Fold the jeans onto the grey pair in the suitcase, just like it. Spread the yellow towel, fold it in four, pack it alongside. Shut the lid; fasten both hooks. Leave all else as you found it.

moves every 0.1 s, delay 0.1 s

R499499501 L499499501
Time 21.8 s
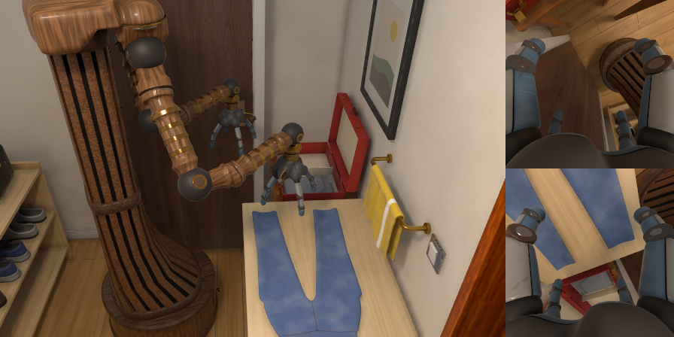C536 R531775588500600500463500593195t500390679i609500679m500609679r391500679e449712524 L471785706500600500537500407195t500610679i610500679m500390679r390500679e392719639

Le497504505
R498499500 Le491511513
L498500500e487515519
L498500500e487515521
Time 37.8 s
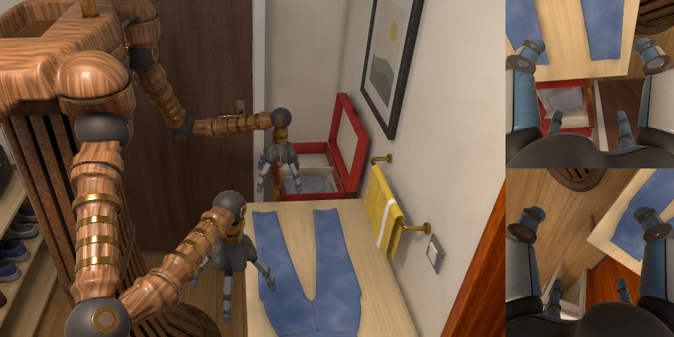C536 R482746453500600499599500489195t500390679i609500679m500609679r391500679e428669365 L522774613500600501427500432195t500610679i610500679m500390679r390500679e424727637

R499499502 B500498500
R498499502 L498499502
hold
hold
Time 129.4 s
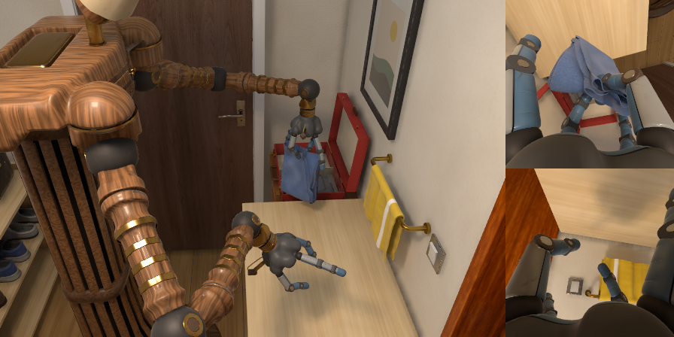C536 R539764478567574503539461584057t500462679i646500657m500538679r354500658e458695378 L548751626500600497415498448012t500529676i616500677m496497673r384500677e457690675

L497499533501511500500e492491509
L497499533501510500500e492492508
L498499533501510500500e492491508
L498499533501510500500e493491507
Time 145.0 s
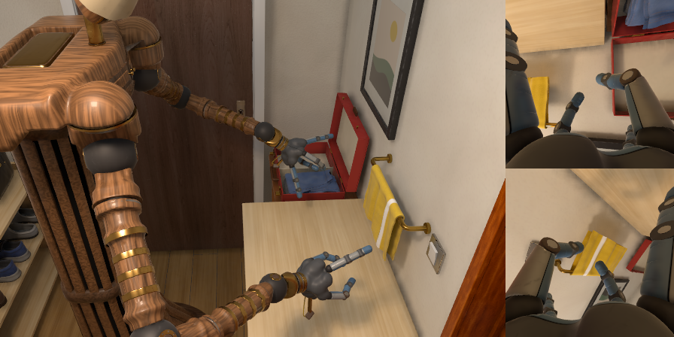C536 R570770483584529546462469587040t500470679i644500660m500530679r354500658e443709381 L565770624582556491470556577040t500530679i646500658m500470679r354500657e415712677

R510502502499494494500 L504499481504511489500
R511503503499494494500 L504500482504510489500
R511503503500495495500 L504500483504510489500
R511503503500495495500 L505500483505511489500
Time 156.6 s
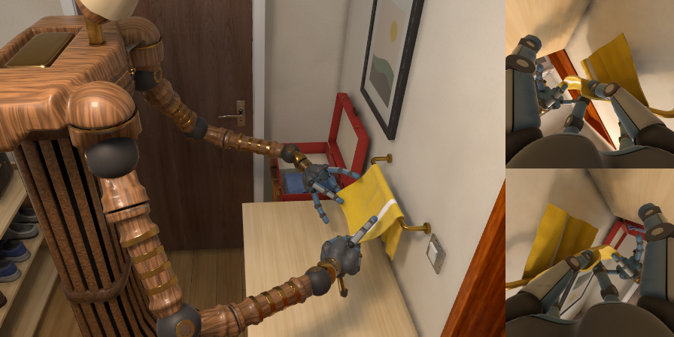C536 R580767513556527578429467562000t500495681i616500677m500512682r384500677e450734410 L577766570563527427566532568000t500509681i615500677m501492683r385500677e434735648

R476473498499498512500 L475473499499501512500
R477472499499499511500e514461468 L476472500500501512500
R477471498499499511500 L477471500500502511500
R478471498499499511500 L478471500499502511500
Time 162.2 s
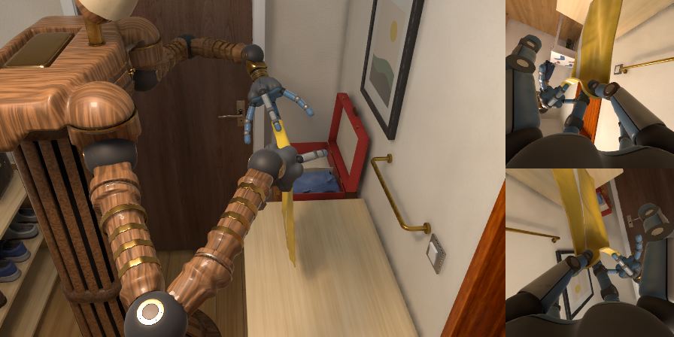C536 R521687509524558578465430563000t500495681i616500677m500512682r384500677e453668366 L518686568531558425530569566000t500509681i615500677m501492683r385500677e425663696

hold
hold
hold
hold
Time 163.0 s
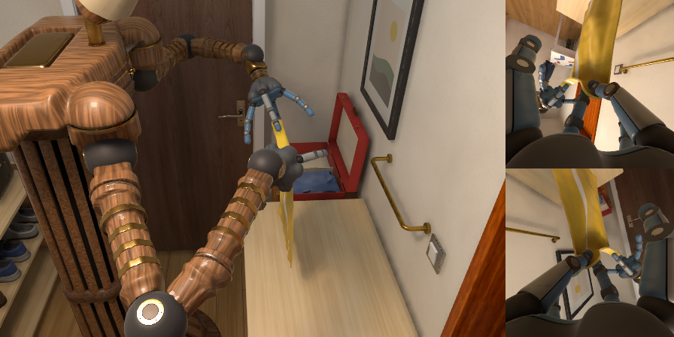C536 R521687509524558578465430563000t500495681i616500677m500512682r384500677e453668366 L518686568531558425530569566000t500509681i615500677m501492683r385500677e425663696

hold
hold
hold
hold
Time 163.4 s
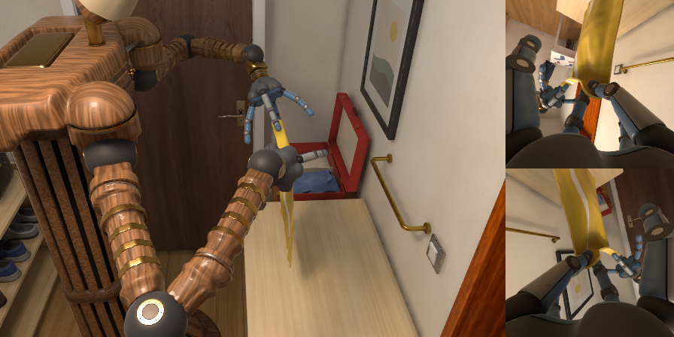C536 R521687509524558578465430563000t500495681i616500677m500512682r384500677e453668366 L518686568531558425530569566000t500509681i615500677m501492683r385500677e425663696

hold
hold
hold
hold
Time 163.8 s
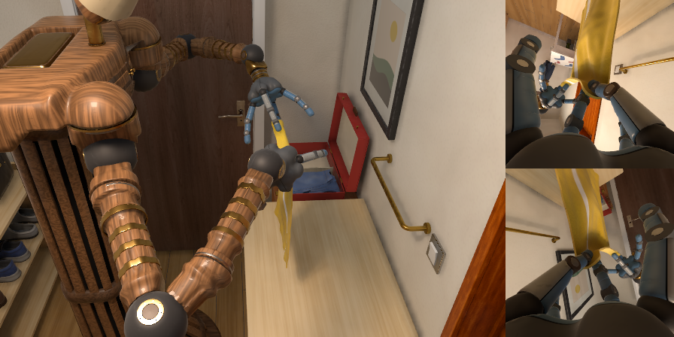C536 R521687509524558578465430563000t500495681i616500677m500512682r384500677e453668366 L518686568531558425530569566000t500509681i615500677m501492683r385500677e425663696

hold
hold
hold
hold
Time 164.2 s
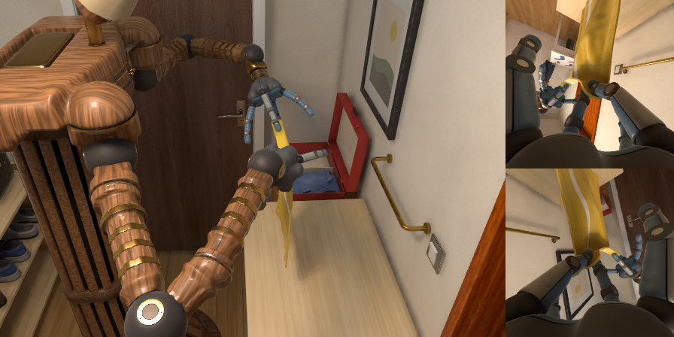C536 R521687509524558578465430563000t500495681i616500677m500512682r384500677e453668366 L518686568531558425530569566000t500509681i615500677m501492683r385500677e425663696

hold
hold
hold
hold
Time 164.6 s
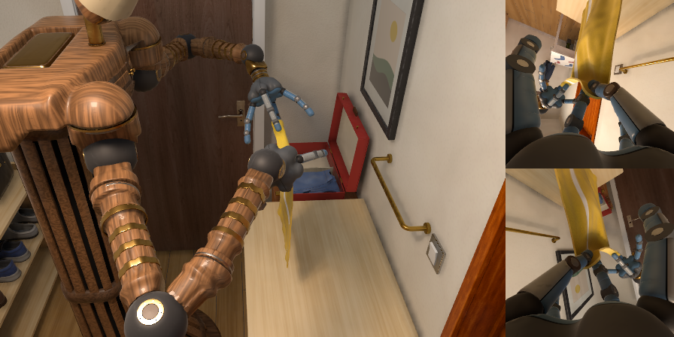C536 R521687509524558578465430563000t500495681i616500677m500512682r384500677e453668366 L518686568531558425530569566000t500509681i615500677m501492683r385500677e425663696

hold
hold
hold
hold
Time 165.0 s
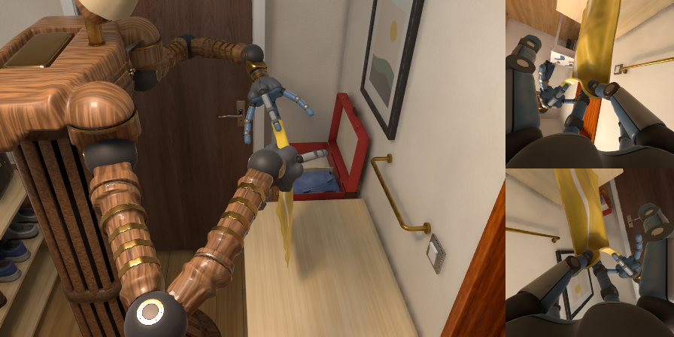C536 R521687509524558578465430563000t500495681i616500677m500512682r384500677e453668366 L518686568531558425530569566000t500509681i615500677m501492683r385500677e425663696

hold
hold
hold
hold
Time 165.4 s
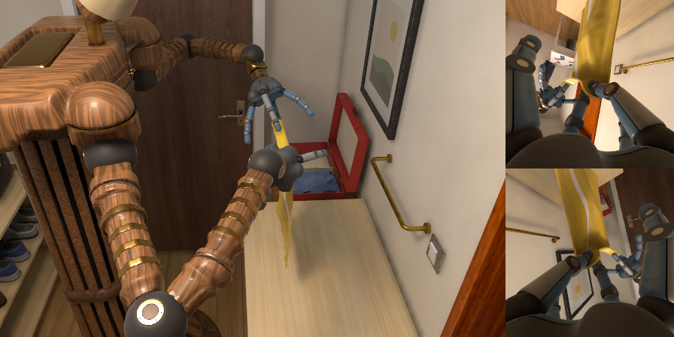C536 R521687509524558578465430563000t500495681i616500677m500512682r384500677e453668366 L518686568531558425530569566000t500509681i615500677m501492683r385500677e425663696

hold
hold
R503500499 L504500500
R509501499500500499500 L510501500500500499500
R516503499500500498500 L516503499500500498500
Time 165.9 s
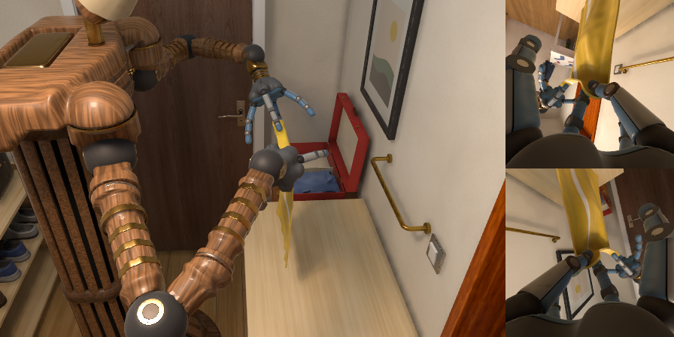C536 R522687509524558578464431563000t500495681i616500677m500512682r384500677e453668366 L519686568531558425531569566000t500509681i615500677m501492683r385500677e426663696

R520504499500500497500 L520504499500499498500
R522504498500501497500 L521504499500499498500
R521504498500501497500 L521504500500500497500
R521504499500500497500 L521504500500500497500
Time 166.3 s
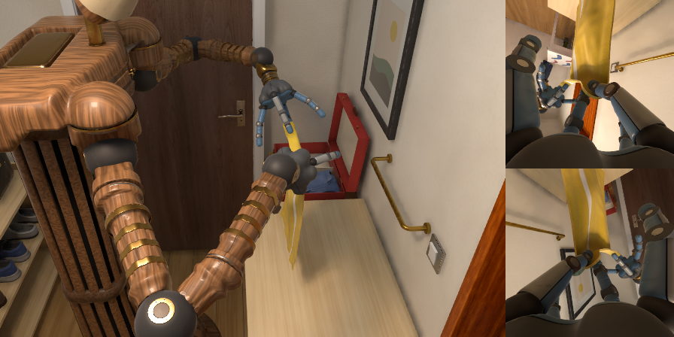C536 R532689509526557578462432563000t500495681i616500677m500512682r384500677e457669368 L529688568533557425532568566000t500509681i615500677m501492683r385500677e432664695

R521504499500500497500 L521504500500499497500
R521504499500501497500 L521505499500499497500
R521505499500501497500 L521505500500500497500
R521505499500501497500 L521504500500500497500
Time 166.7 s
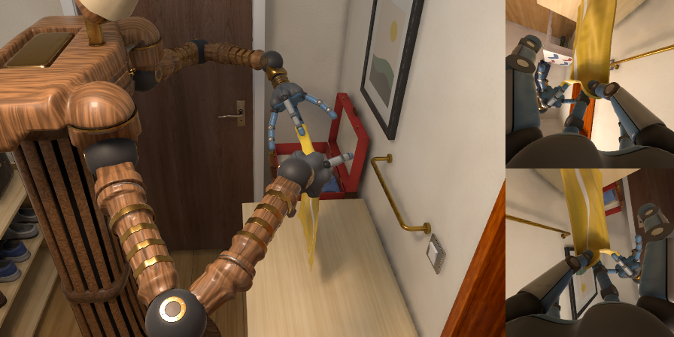C536 R542691508528556578459434563000t500495681i616500677m500512682r384500677e461671370 L539691568535556425535567566000t500509681i615500677m501492683r385500677e438666692

R521505499500501497500 L521505500500499497500
R521505499500500497500 L521505500500499497500e515508492
R521505499500500497500 L521505501501499497500e515509492
R521505500500501497500 L521505501501499497500e515508492
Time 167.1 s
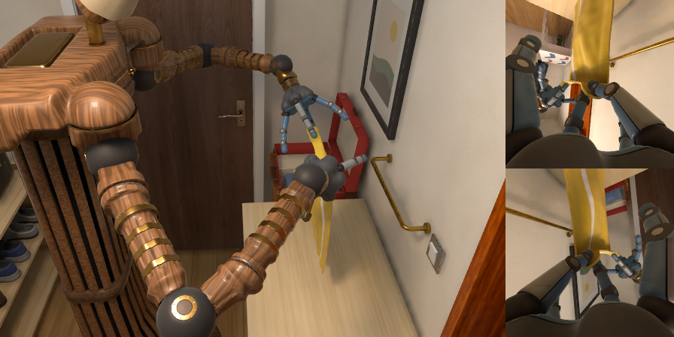C536 R552694508530555578456435562000t500495681i616500677m500512682r384500677e465674373 L549693568537554425538565566000t500509681i615500677m501492683r385500677e444669689

R521505500500501497500 L521505501500500497500e514507492
R521505500500500497500 L521505501500500497500
R521505501501500496500 L521506501500499496500
R521505500501501496500 L521506501500499496500
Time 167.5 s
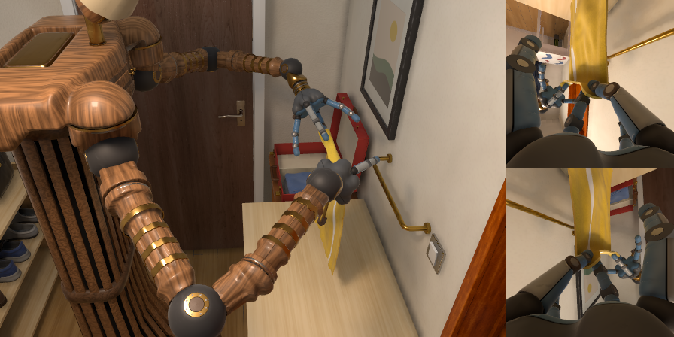C536 R562697508533553578453437562000t500495681i616500677m500512682r384500677e469676376 L559696568539553425541563566000t500509681i615500677m501492683r385500677e450672686

R520506500500501496500 L520505501500499496500
R521506500500501496500 L520505502500499496500
R521506500500501496500 L520506502500500496500
R520506501500500496500 L521507501500500496500
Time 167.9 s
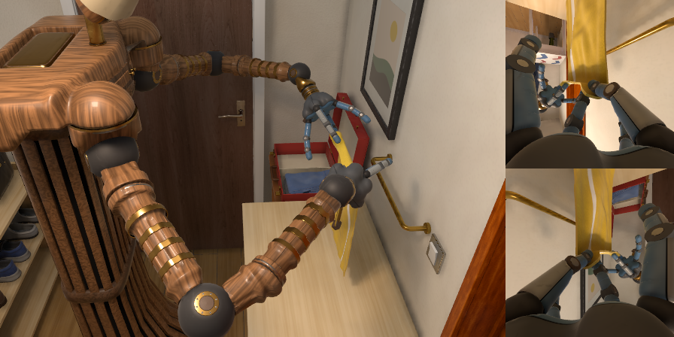C536 R572700508536551578450439562000t500495681i616500677m500512682r384500677e473679380 L569699569542551425544561566000t500509681i615500677m501492683r385500677e454676683

R520507501500500496500 L521507501501499496500
R521507500500501496500 L520507502501499496500
R520507500500501496500 L520507502500499495500
R520508500500501495500 L520507501500499495500
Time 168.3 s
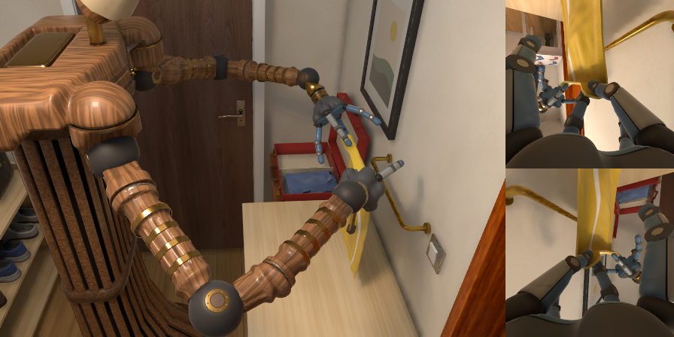C536 R583703509539548578447442562000t500495681i616500677m500512682r384500677e477682384 L580703570545549425548558566000t500509681i615500677m501492683r385500677e459679679

R519508501500501495500 L519508502500499495500
R517508500500501495500 L517509501500500495500
R514508500500500496500 L514508501500500496500
R510507500500500497500 L510506501500499497500
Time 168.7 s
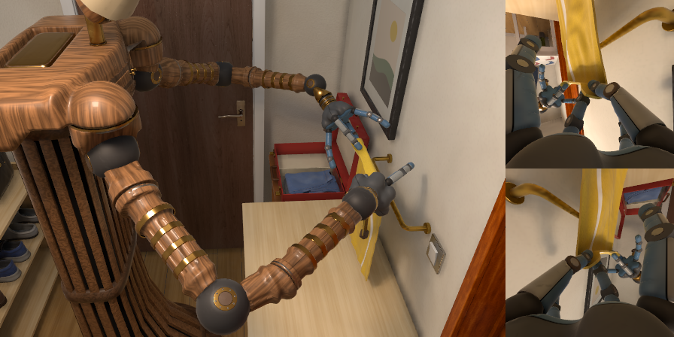C536 R591707509542546578443446562000t500495681i616500677m500512682r384500677e480686389 L589707570548545425552554566000t500509681i615500677m500492683r385500677e463684674

R507504499500501497500 L506504500500499497500
R502501499 L502501500
hold
hold
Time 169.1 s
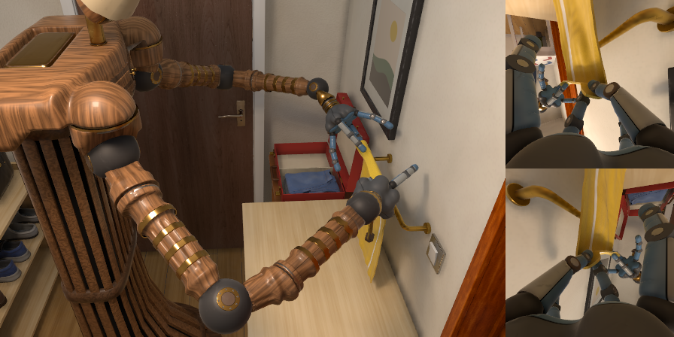C536 R594709509544544578441448562000t500495681i616500677m500512682r384500677e480688391 L592708570550543425553553566000t500509681i615500677m500492683r385500677e464687672

hold
R499499500
hold
hold
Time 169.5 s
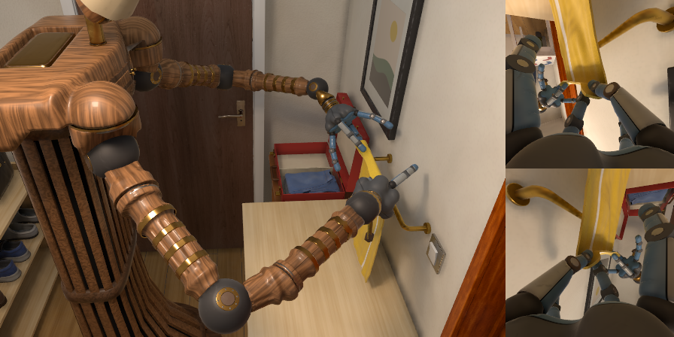C536 R594709509544544578442448562000t500495681i616500677m500512682r384500677e480688391 L591708570550544425553553566000t500509681i615500677m500492683r385500677e464687672

hold
hold
hold
hold
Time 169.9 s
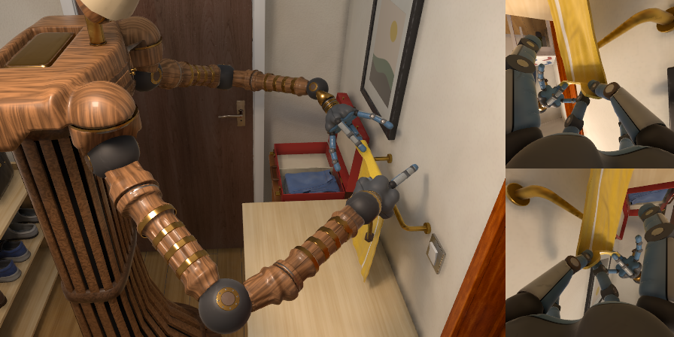C536 R594709509544544578442448562000t500495681i616500677m500512682r384500677e480688391 L591708570550544425553553566000t500509681i615500677m500492683r385500677e464687673

hold
hold
hold
hold
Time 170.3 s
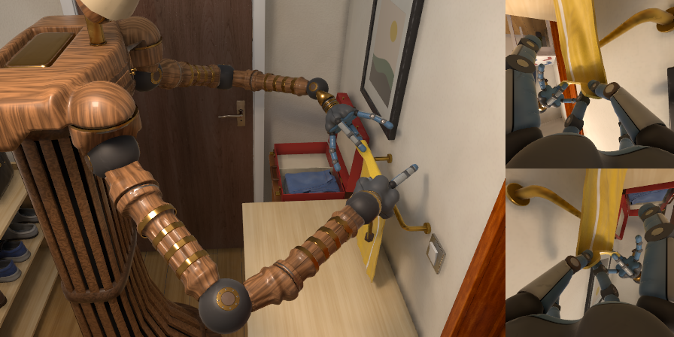C536 R594709509544544578442448562000t500495681i616500677m500512682r384500677e481688391 L592708570550544425553553566000t500509681i615500677m500492683r385500677e464687673

hold
hold
hold
hold
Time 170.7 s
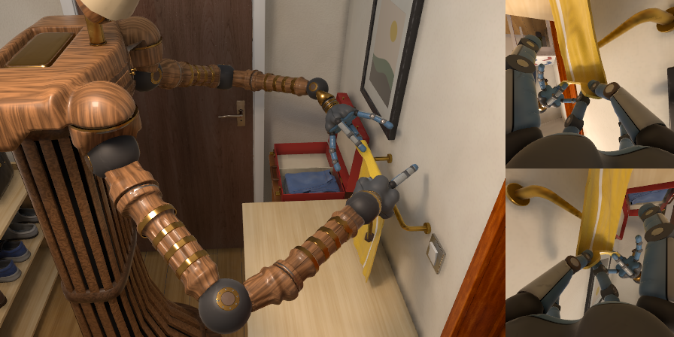C536 R594709509544544578442448562000t500495681i616500677m500512682r384500677e480688391 L591708570550544425553553566000t500509681i615500677m500492683r385500677e464687673

hold
hold
hold
hold
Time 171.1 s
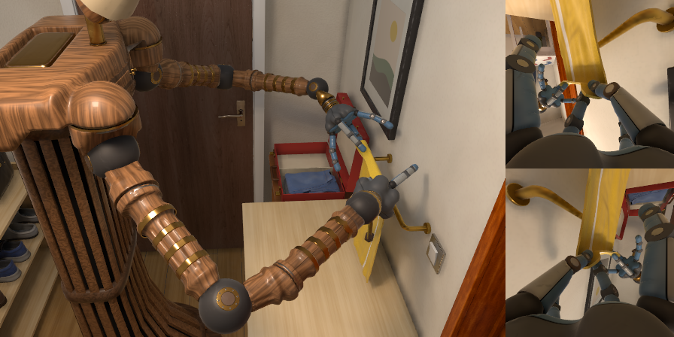C536 R594709509544544578442448562000t500495681i616500677m500512682r384500677e480688391 L591708570550544425553553566000t500509681i615500677m500492683r385500677e464687673

hold
hold
hold
hold
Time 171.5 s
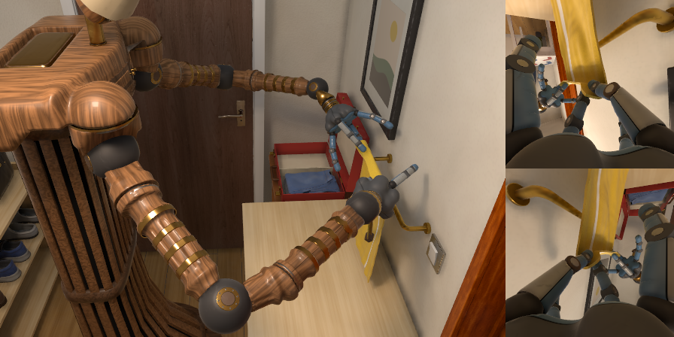C536 R594709509544544578442448562000t500495681i616500677m500512682r384500677e480688391 L591708570550544425553553566000t500509681i615500677m500492683r385500677e464687673

hold
hold
hold
hold
